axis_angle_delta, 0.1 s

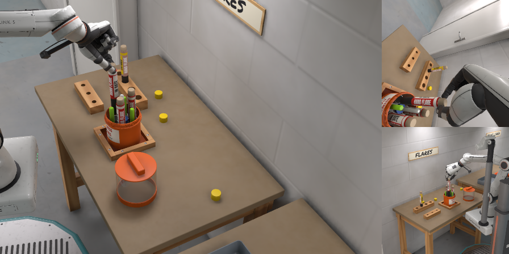R 461 209 315, 54 -2 -84, 3 100 0, 9, tips 22 44 176, 22 85 178, 9 64 89, -15 61 79, -31 59 72. Camera 409 -1142 1192, 18 74 -65, 98 -20 5

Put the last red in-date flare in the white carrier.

position: -0.3 0.2 -1.0; gripper: 0.0; thumb: 0.0 1.0 -0.2; index: 0.1 -0.9 -0.3; middle: 0.0 0.0 0.0; ring: 0.0 0.1 0.0; little: 0.1 0.0 0.0
